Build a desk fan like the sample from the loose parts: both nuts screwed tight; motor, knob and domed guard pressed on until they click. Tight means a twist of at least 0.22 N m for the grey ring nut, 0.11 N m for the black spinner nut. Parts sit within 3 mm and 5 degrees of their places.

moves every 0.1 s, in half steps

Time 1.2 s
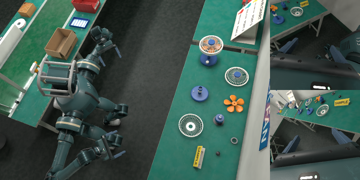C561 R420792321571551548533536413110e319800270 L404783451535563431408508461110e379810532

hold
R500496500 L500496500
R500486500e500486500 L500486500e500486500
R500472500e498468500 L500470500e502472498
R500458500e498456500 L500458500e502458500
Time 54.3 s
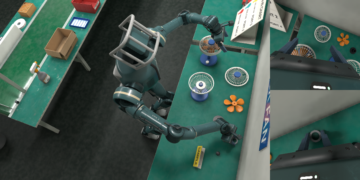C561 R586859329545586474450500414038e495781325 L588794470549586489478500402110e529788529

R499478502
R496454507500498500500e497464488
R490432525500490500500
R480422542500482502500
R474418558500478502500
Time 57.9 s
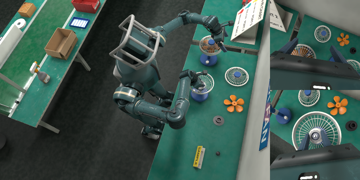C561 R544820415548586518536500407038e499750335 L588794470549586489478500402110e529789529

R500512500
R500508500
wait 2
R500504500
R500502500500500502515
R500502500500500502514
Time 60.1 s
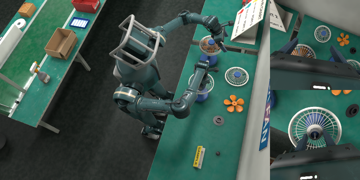C561 R543821414502600500536499407052e505753349 L588794470549586489478500402110e529789529

R500500500498500507500
R500500500499500502500
R500500500
R500500498500500498477
hold
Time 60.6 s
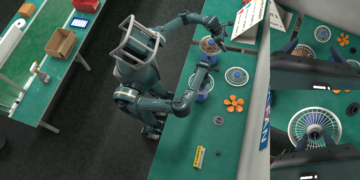C561 R543821414500600499536499407052e506753350 L588794470549586489478500402110e529789529

hold
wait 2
R502500500
hold
hold
R502502500500540500500
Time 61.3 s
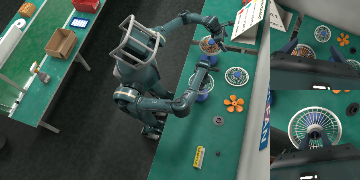C561 R543821414500600499536499407038e506753350 L588794470549586489478500402110e529789529

R502504500500582500500
R502504500500600500500e495478505
R502504500500600500500
R502504500500600500500
R502504500500600500500
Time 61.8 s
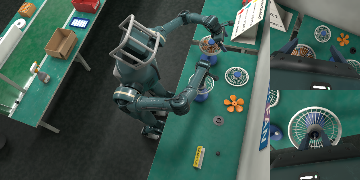C561 R543822414500600499464499407038e505749352 L588794470549586489478500402110e529789529

R502504500500602500500
R502504500500602498500
R502504500500600498500
R502502500500600500500
R502502500500600500500
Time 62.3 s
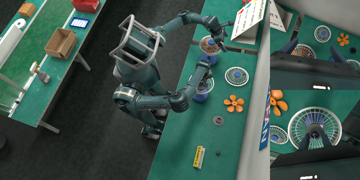C561 R543822414500600499402499481038e504744354 L588794470549586489478500402110e529789529

R502500500500594498500
R502500500500560498500
R502500500500522500500
hold
hold
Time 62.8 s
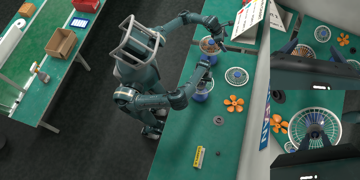C561 R543822414499600499403500526038e503742356 L588794470549586489478500402110e529789529

R500500500500500498514
R500500500500500498510
hold
R500500500
R500500500500474500500
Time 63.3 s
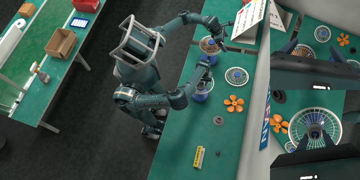C561 R543822414500600499403501526048e503741356 L588794470549586489478500402110e529789529

R500500500500432500500
R500500500500402502500
R500502498500390502500
R500500498500388500500
R500500500500388500500
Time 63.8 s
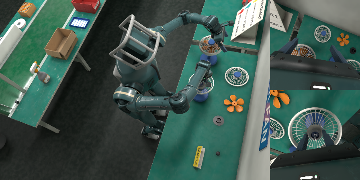C561 R543822414500600499416499446048e505747353 L588794470549586489478500402110e529789529

R500500500500388500500
R500500500500390500500
R500500500500390500500
R500500500500390500500
R500500500500388500500
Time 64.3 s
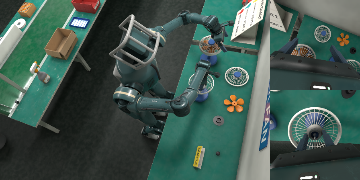C561 R543822414500600499502499400048e506752351 L588794470549586489478500402110e529789529

R500502498500388500500
R500502500500388500500e501510496
R500500500500390500500
R500500500500390500500
R500500500500388502500
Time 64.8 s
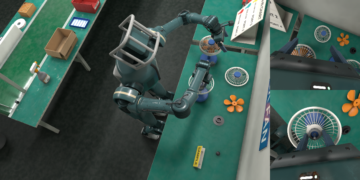C561 R543822414500600499587499450048e506756350 L588794470549586489478500402110e529788529

R500500500500388502500
R500500500500390500500
R500500500500390500500
R500500500500388500500
R500500500500388500500
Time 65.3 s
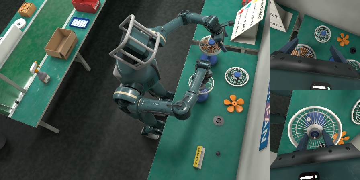C561 R543822414500600499588500548048e507760349 L588794470549586489478500402110e529788529

R500500500500388502500e500504498
R500500500500390502500
R500500500500390500500
R500502500500388500500
R500500500500388500500
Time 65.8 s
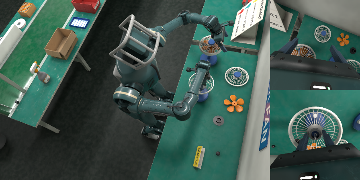C561 R543822414500600499504501600048e507762349 L588794470549586489478500402110e529789529

R500500500500390500500
R500500500500388500500
R500500500500412500500
R500500500500458500500
R500500500500490500500
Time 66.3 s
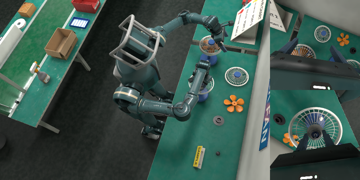C561 R543822414500600499431501573048e507764348 L588794470549586489478500402110e529789529

hold
R500500498500500500481
hold
R500500500
hold
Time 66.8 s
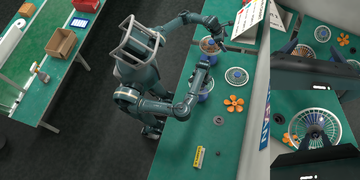C561 R543822414500600499431501572038e507764348 L588794470549586489478500402110e529789529

hold
hold
R502502500500546500500
R502504500500592500500
R501504498500610500500e501488504
R501504498500612500500
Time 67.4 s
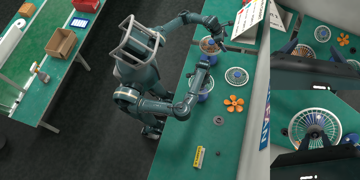C561 R543822414500600499466501594038e507762349 L588794470549586489478500402110e529788529

R501506498500614500500
R501506498500614500500
R501506498500612500500
R501506498500612500500
R501506498500614500500
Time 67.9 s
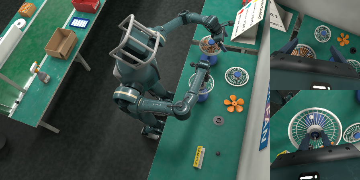C561 R543822414500600499570501571038e507760349 L588794470549586489478500402110e528788530

R501506498498614500500
R501506498498612500500
R501504496500612500500
R501504496500612500500e496482499
R501506498498614500500
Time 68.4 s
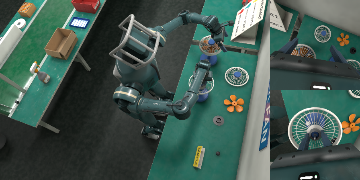C561 R543822414500600500599500487038e506757349 L588794470549586489478500402110e529788529

R500506498498614500500
R499504496498614500500
R499504496498612500500
R500504498498612500500
R500504498498612500500
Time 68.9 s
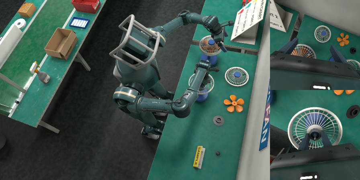C561 R543822414500600499531499405038e506754350 L588794470549586489478500402110e529789529

R500504498498612500500
R500504498498612500500
R500504498500608500500
R500504498500584500500
R500504500498556500500
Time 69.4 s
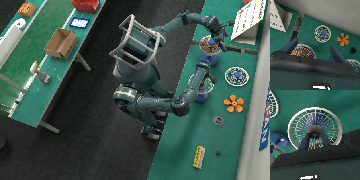C561 R543822414500600499441500419038e505750351 L588794470549586489478500402110e529789529

R500504500498540500500
R500504500500538500500
R500504500500538500500
R500504500500536500500
R500504500500536500500
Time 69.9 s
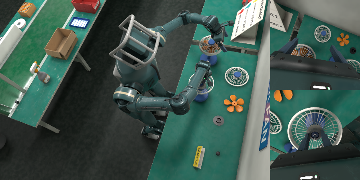C561 R543822414500600499417500444038e505748352 L588794470549586489478500402110e529789529

R500504500500538500500
R500504500500538500500
R500502500500538500500
R500502500500538500500
R500502500500542500500
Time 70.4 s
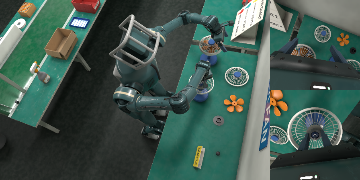C561 R543822414500600499404500473038e504747353 L588794470549586489478500402110e529789529

R500502500500566500500
R500500502500586500500
R500500502500562500500
R500500502500524500500
hold
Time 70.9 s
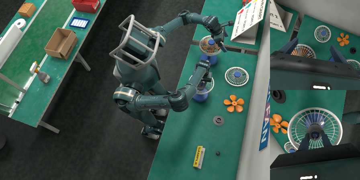C561 R543822414500600499403500526038e504744355 L588794470549586489478500402110e529789529

hold
R500500500500500500515
R500500500500500500510
R500500500
hold
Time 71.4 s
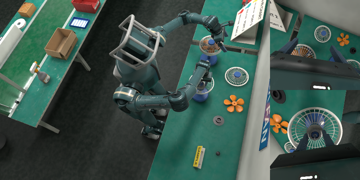C561 R543822414500600499403500526048e504744355 L588794470549586489478500402110e529789529

R500500500500492500500
R500500500500456500500
R500500500500414500500
R500500500500392500500
R500500500500390500500
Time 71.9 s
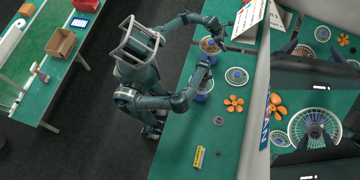C561 R543822414500600499404500474048e505747353 L588794470549586489478500402110e529789529

R500502498500390500500
R500500500500388500500
R500500500500388500500
R502500500500390500500e503512497
R501502498500390500500
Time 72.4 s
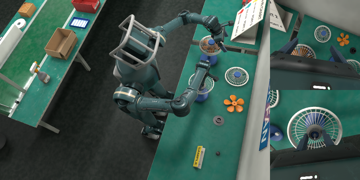C561 R543822414500600499472499404048e506752351 L588794470549586489478500402110e529788529

R500500500500388500500
R498500500500388500500
R500500500500390500500
R500500500500390500500
R500500500500390500500
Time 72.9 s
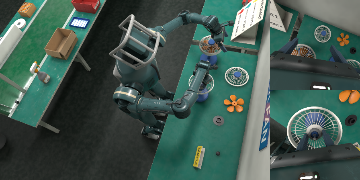C561 R543822414500600499567499426048e506756350 L588794470549586489478500402110e529788529

R500500500500388500500
R500502500500388500500
R500500500500388500500
R500500500500390500500
R500500500500390500500e500504498
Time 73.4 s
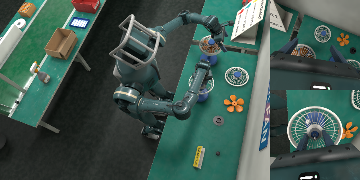C561 R543822414500600499598500519048e507760349 L588794470549586489478500402110e529788529

R500500500500388500500
R500500500500388500500
R500500500500390502500
R500500498500390500500
R500500500500388500500
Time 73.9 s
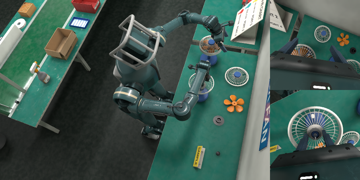C561 R543822414500600499535501594048e507762348 L588794470549586489478500402110e529789529

R500500500500388500500
R500500500500390500500
R500500500500390500500
R500500500500396500500
R500500500500434500500
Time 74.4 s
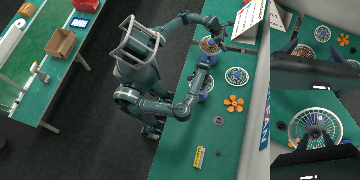C561 R543822414500600499439501579048e507764348 L588794470549586489478500402110e529789529

R500502500500476500500
hold
R500500500500500500481
hold
hold
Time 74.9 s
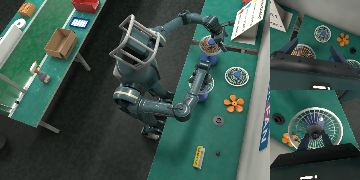C561 R543822414500600499431500572039e507765348 L588794470549586489478500402110e529789529

hold
hold
hold
R501502498498546500500e501492504
R501502498498592500500
R501504498500610500500
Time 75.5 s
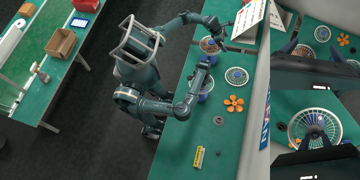C561 R543823414500600499457501590038e507763349 L588794470549586489478500402110e528788529

R501504498500612500500
R501504498498614500500
R501504498498614500500
R501504498498612500500
R501504498498612500500e499486502
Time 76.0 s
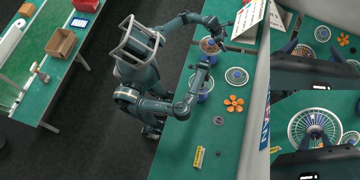C561 R543823415500600499555501584038e507762349 L588794470549586489478500402110e528788530

R501504498498612500500
R501504496498614500500
R501504496498614500500
R501504496498612500500
R501504498498612500500
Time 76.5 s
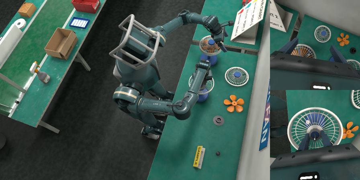C561 R543823414500600500600500497038e507759349 L588794470549586489478500402110e529788529

R500504498498612500500
R499504496498614500500
R499504496498608500500
R499504496498582500500
R500504498498556500500
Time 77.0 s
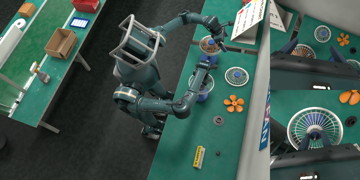C561 R543823414500600499557499418038e506756350 L588794470549586489478500402110e529788529

R500504498498542500500
R500504498500538500500
R500504498500538500500
R500504498498542500500
R500504498498568500500e497486505
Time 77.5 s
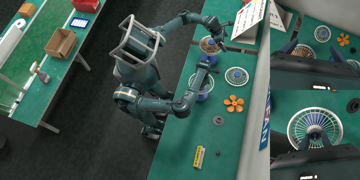C561 R543823414500600499527499404038e506755350 L588794470549586489478500402110e529788529

R500504498500596500500
R500504498500610500500
R500504498500612500500
R500504498500612500500
R500504500500606500500
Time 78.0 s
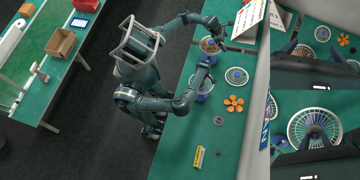C561 R543823414500600499434500425038e505751351 L588794470549586489478500402110e529789529

R500504500500582500500
R500502500500554500500
R500502500500540500500
R500502500500538500500
R500502500500538500500
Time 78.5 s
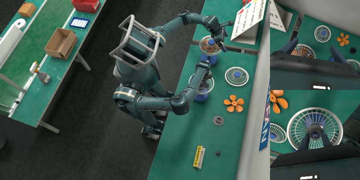C561 R543823414500600499405500469038e505749352 L588794470549586489478500402110e529789529

R500502500500542500500
R500500500500566500500
R500500500500586500500
R500500500500562500500
R500500502500524500500
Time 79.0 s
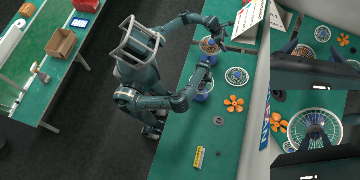C561 R543823414500600499403500524038e504746354 L588794470549586489478500402110e529789529

hold
hold
R500500500500500500514
R500500500500500500510
hold
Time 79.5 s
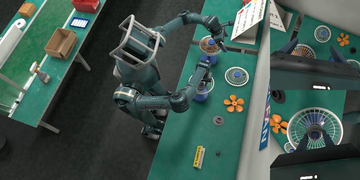C561 R543823414500600499403500526048e504746354 L588794470549586489478500402110e529789529

hold
R500500500500492500500
R500500500500454500500
R500500500500414500500
R500500500500394500500
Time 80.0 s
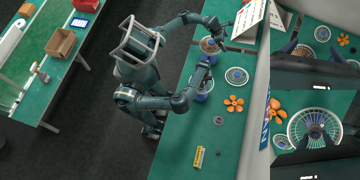C561 R543823414500600499400500494048e505747353 L588794470549586489478500402110e529789529

R500500500500390500500
R500500500500388500500e503512495
R500500498500388500500
R500500500500390500500
R500502500500390500500
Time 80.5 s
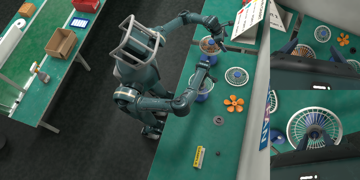C561 R543823414500600499453499412048e506752351 L588794470549586489478500402110e529789529

R502500500500388500500
R500500500500388500500
R500500500500390500500
R500500500500390500500
R500500500500388500500
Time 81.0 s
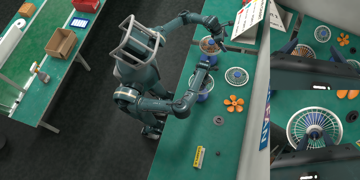C561 R543823414500600499560499420048e506756350 L588794470549586489478500402110e529789529

R500500500500388500500
R500502500500390500500
R500500500500390500500
R500500500500388500500e500502498
R500500500500388500500
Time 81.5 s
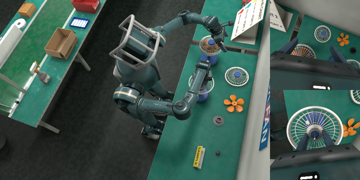C561 R543823414500600499600500499048e507759349 L588794470549586489478500402110e529789529

R500500500500390500500
R500500500500390500500
R500500500500390500500
R500500500500388500500
R500500498498388500500
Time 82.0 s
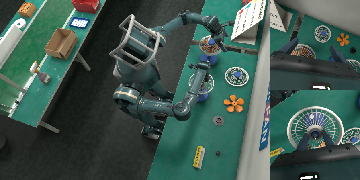C561 R543823414500600499544501590048e507762349 L588794470549586489478500402110e529789529

R500500500498390500500
R500500500500390502500
R500500500500388502500
R502500500500388500500
R500500500500396500500
